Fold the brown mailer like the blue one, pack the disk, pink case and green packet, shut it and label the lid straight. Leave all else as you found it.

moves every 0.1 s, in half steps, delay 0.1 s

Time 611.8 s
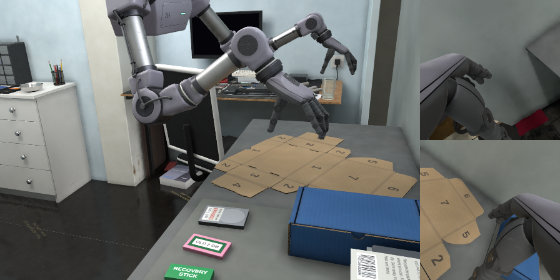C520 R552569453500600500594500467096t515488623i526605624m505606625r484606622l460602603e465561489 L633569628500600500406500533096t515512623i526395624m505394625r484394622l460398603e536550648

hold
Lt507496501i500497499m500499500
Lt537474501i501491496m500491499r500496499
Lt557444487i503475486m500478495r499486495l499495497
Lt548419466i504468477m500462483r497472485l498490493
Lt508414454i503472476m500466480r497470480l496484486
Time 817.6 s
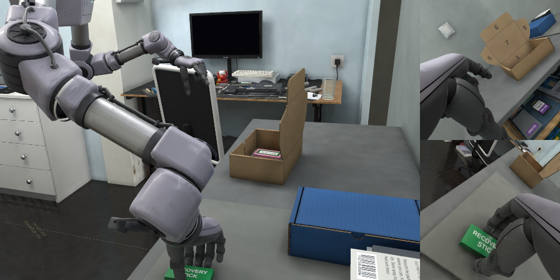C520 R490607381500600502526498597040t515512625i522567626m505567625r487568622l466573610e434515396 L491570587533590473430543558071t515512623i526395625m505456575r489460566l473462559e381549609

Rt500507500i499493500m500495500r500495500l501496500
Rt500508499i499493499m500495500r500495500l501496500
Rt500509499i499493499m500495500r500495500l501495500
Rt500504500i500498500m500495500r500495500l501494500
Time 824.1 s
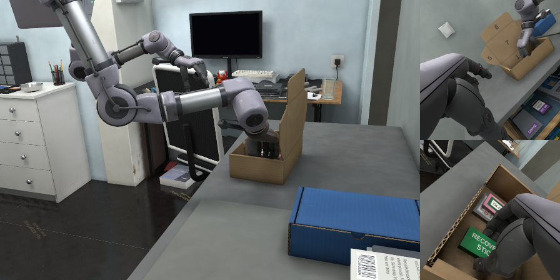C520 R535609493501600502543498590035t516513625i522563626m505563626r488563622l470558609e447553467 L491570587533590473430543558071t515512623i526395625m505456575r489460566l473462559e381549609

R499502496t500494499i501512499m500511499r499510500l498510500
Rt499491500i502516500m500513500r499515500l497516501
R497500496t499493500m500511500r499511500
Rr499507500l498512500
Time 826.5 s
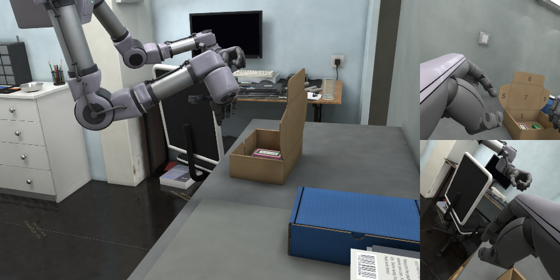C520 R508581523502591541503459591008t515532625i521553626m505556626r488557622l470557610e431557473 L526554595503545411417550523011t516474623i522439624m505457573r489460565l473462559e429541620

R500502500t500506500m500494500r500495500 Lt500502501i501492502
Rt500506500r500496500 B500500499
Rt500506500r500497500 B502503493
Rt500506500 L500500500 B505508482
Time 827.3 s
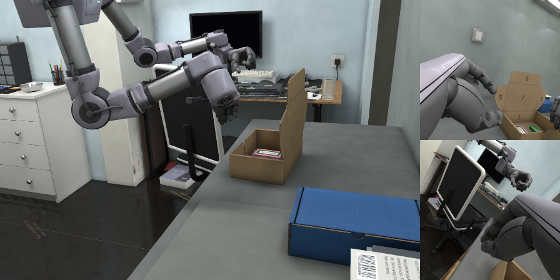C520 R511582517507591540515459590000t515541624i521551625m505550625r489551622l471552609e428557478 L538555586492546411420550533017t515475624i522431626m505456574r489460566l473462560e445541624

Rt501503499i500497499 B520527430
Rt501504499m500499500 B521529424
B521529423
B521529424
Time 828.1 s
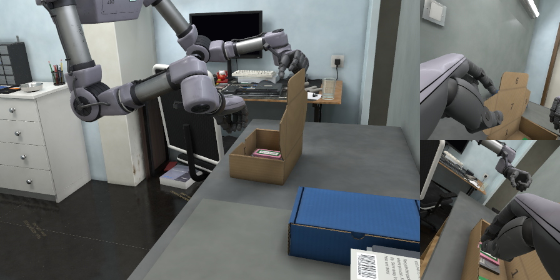C520 R515582496523591534550459576000t515541624i521551626m505550625r489551622l471552609e423557494 L568554548457546422441550563017t515475624i522431626m505456574r489460566l473462560e498541621

B510514464
B505508478
B502504490
hold
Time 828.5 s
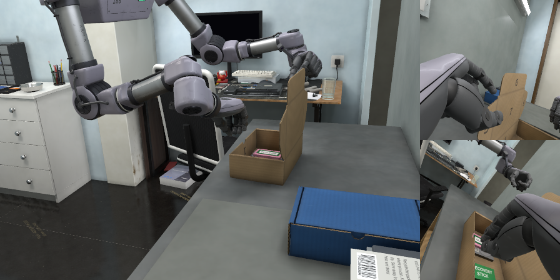C520 R515582492525591532556459572000t515541624i521551626m505550625r489551622l471552609e423557497 L572554540451546426446550567017t515475624i522431626m505456574r489460566l473462560e508541618

hold
hold
Rt500503499i500497499
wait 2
R533518519504490497500 L504500487
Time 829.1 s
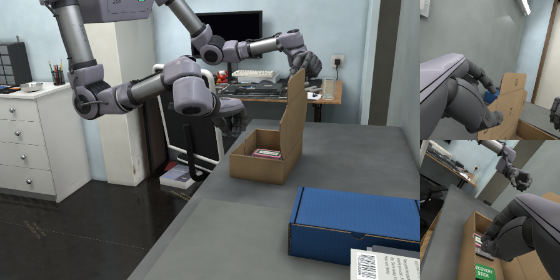C520 R515582492525591532556459572000t515541624i521551626m505550625r489551622l471552609e423557497 L572554540451546426445550567017t515475624i522431626m505456574r489460566l473462560e507541618

R565536538509480494500t501504499 L508500474
R571546541509480493500 L513498468
R552554532503488495500 L511500468
R534564525502494498500 L507502468
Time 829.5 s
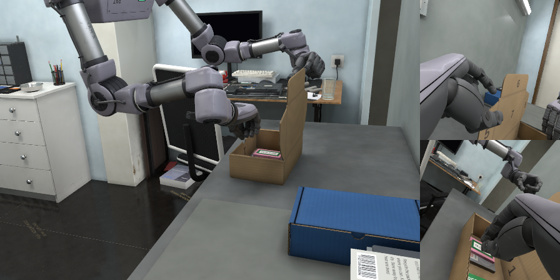C520 R527590499524588540546453576000t515541624i521551626m505550625r489551622l471552609e438553498 L574554535451546426446550567017t515475624i522431626m505456574r489460566l473462560e509541612

R527566520 L509500470
R518560513 L511498468500498500500
R509548509 L509500470
R505538503 L505500481
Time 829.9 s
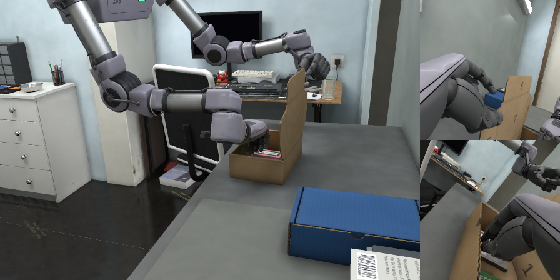C520 R532603503524588541544453576000t515541624i521551626m505550625r489551622l471552609e444551497 L576554528451546425445550567017t515475624i522431626m505456574r489460566l473462560e511540605

R502532500
R500530498
R498528500
R496530503
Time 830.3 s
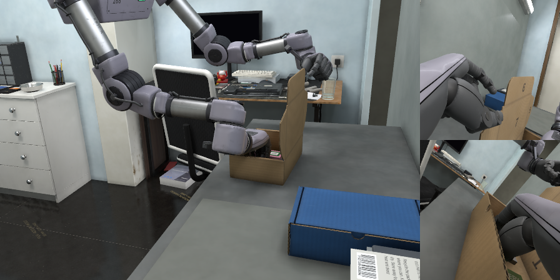C520 R533608503524588541544452576000t515541624i521553626m505549625r489551622l471552609e445550496 L576554527451546425445550567017t515475624i522431626m505456574r489460566l473462560e511540605

R494528503
hold
hold
hold
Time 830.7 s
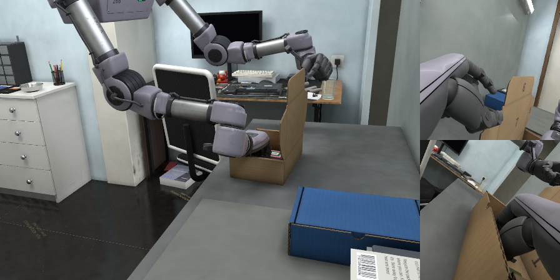C520 R533608503524587543543451576000t515542624i521555627m505550625r489551622l471552609e446550495 L576554526452546425445550567017t515475624i522431626m505456574r489460566l473462560e511540605

R495526507494502503500
L501500504
L499500506
hold
hold
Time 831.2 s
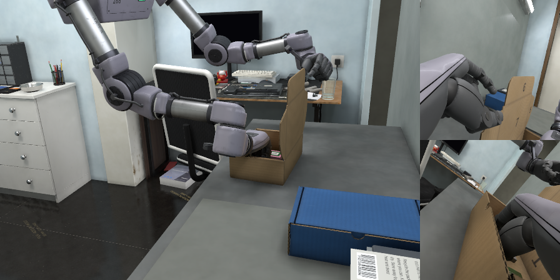C520 R533608503524587542544451576000t515542624i521555627m505550625r489551622l471552609e446551495 L576554527452546425445550567017t515475624i522431626m505456574r489460566l473462560e511540605

hold
L494504485
L484510466498500498500
L481514458497502496500
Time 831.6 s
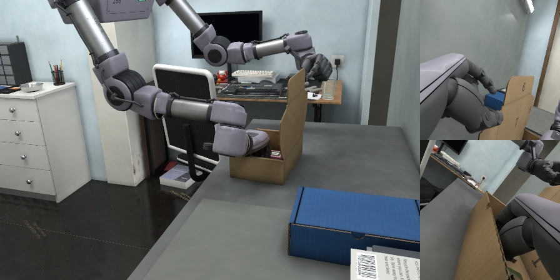C520 R533608503524587542544451576000t515542624i521555627m505550625r489551622l471552609e446551495 L575555523452545425445551566017t515475624i522431626m505456574r489460566l473462560e510541602

L482516460497502496500
L482514460497500496500
L482514462
L488508478500500498500
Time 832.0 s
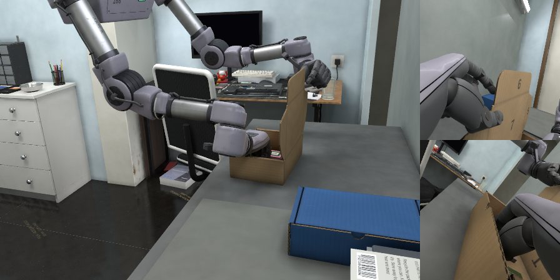C520 R533608503524587542544451576000t515542624i521555627m505550625r489551622l471552609e446551495 L571559514452545424447554566017t515475624i522431626m505456574r489460566l473462560e508543596

hold
hold
hold
L497500505492504487500
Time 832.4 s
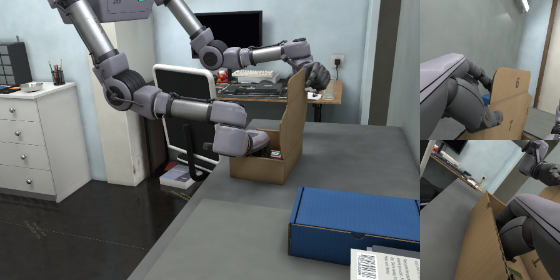C520 R533608503524587542544451576000t515542624i521555627m505550625r489551622l471552609e446551495 L571559513453545425447554566017t515475624i522431626m505456574r489460566l473462560e508543595

L493498505482508475500
L493496505479510469500
L491498506479510469500
L491498507479512469500
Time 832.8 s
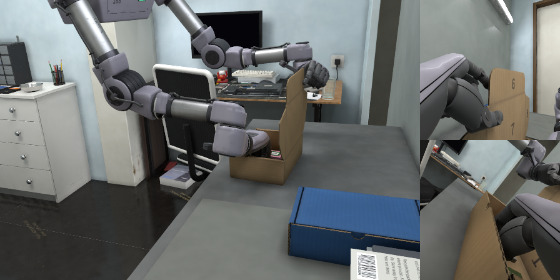C520 R533608503524587542544451576000t515542624i521555627m505550625r489551622l471552609e446551495 L569558514457544421465572559017t515475624i522431626m505456574r489460566l473462560e510541595

L489498508481512469500
L489498508483512466500
L487498508483514466500
L487498508485514468500t499500500
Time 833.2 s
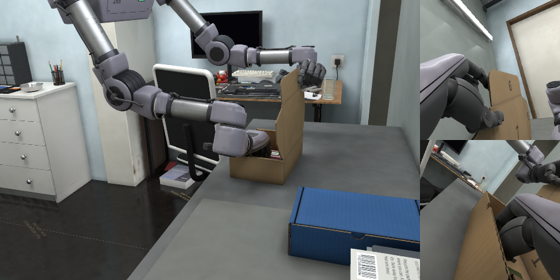C520 R533608503524587542544451576000t515542624i521555627m505550625r489551622l471552609e446551495 L567558515460543419489586550018t517477624i522431626m505456574r489460566l473462560e515538594

L485498506485514468500t497499500i500501499
L485500508484514466500
L487500508484516466500t495497500
L487500508484516466500
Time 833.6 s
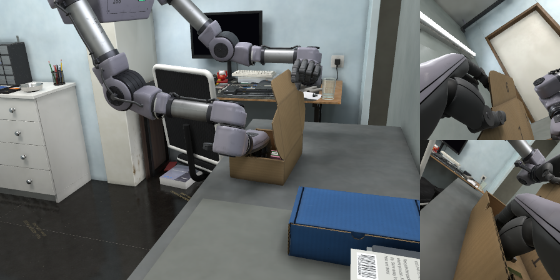C520 R533608503524587542544451576000t515542624i521555627m505550625r489551622l471552609e446551495 L565558516463543418514590541019t520477625i523430625m505456574r489460566l473462560e518534591

L487500508484516464500t495493499i500506499m500500499r500500499l500500499
L487500506486514464500t494488497i499511497m500500497r500500497l500500497
L487500506488512461500t494486497i499514497
L487502506487512459500t494488497i499512497m500500497r500500497l500500497
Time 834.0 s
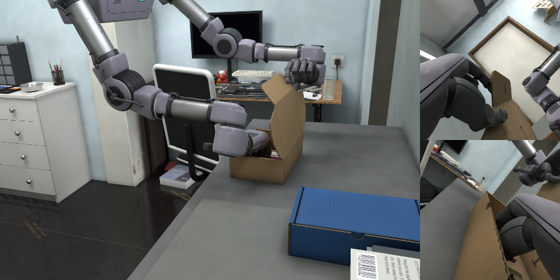C520 R533608503524587542544451576000t515542624i521555627m505550625r489551622l471552609e446551495 L562558517468544416540587530017t523475624i522431625m505456572r489460564l473462557e520533590

L487502506490514461500m500500497r500500497
L489502506490514461500t493493499i499508498m500500497r500500497l500500498
L489506506492512461500t493498500i500505499m500500497r500500497l500500498
L489510506492510461500t493503501i500502500m500500497r500499497l500499498
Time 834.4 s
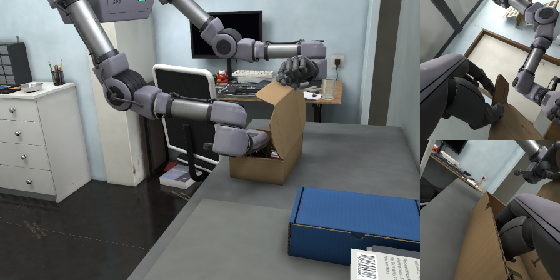C520 R533608503524587542544451576000t515542624i521555627m505550625r489551622l471552609e446551495 L560558518474545415564574520005t521466623i522435625m505456568r489460560l473462555e519533589

L489512506492510461500t494506501i500499500
L491514506492508461500t495507501m500499500r500499500l500499500
L490516504492506461500i500499500m500500502r500500502l500500501
L490518504490504463500t497506501m500500503r500500503l500500502
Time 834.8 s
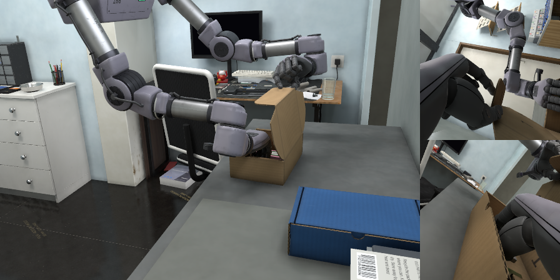C520 R533608503524587542544451576000t515542624i521555627m505550625r489551622l471552609e446551495 L559560518483545412584554511009t518469623i522433625m505456567r488459559l473461554e516536590

L492520503490502463500i500499501m500501503r500501503l500501503
L492520503492502461500i500499500m500500503r500501503
L492518503492502465500t499505500l500500502
L496514503495500479500t499504500m500500502r500500502
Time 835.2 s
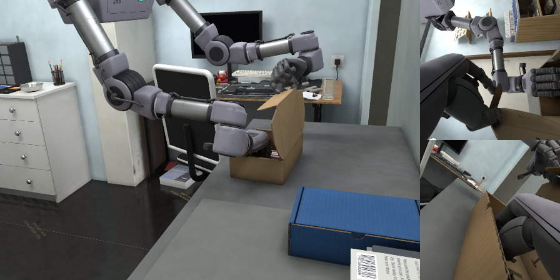C520 R533608503524587542544451576000t515542624i521555627m505550625r489551622l471552609e446551495 L558562519493541409595530507014t516472624i522432625m505456571r489460563l473462557e512540591

Ll500500501
hold
L498504502502500500500t500499500i500503500
Lt500498500i500505500m500500498r500500498l500500499
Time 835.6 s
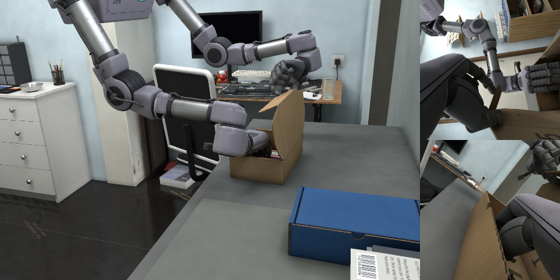C520 R533608503524587542544451576000t515542624i521555627m505550625r489551622l471552609e446551495 L558563518495540409596527506014t516474624i522432625m505456572r489460564l473462558e511540591

Lt500497499i500505499m500500497r500500497l500500498
Lt499503501i500499500m500500503r500500503l500500502
Lt499504501
Lr500500503
